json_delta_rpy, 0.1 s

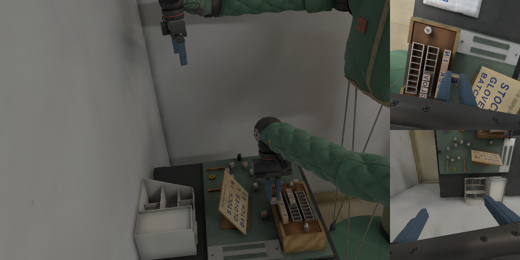R 745 -130 528, 0 0 -100, 0 100 0, 110. L 572 201 149, 5 21 -98, 98 -20 0, 15. Camera 904 1076 961, -12 -85 -51, -97 21 -13

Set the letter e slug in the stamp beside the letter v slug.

{"right": {"position": {"x": 0.0, "y": 0.1, "z": 0.0}}, "left": {"position": {"x": -17.8, "y": 2.8, "z": -0.5}, "grip": 0.09}}
